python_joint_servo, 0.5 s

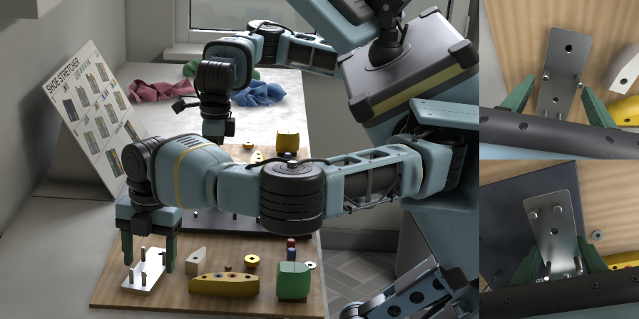R joints 130 25 -94 102 97 -88 77, 487 -74 80, 0 0 -100, 0 -100 0, 56. L joints 127 45 -99 88 -87 84 -60, 578 284 35, 0 0 -100, -97 22 0, 72. Torso joints 326. Base. Camera 379 1466 757, 3 -92 -39, -100 -5 3
right.servo_j([2.265, 0.437, -1.640, 1.785, 1.685, -1.535, 1.338])
right.gripper.move(0.056)
left.servo_j([2.210, 0.792, -1.725, 1.540, -1.518, 1.472, -1.054])
left.gripper.move(0.072)
torso.move(0.326)
base.move(0.000, 0.000, 0.000)

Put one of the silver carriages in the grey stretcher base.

right.servo_j([2.203, 0.436, -1.672, 1.791, 1.616, -1.490, 1.346])
right.gripper.move(0.046)
left.servo_j([2.191, 0.792, -1.729, 1.538, -1.532, 1.453, -1.054])
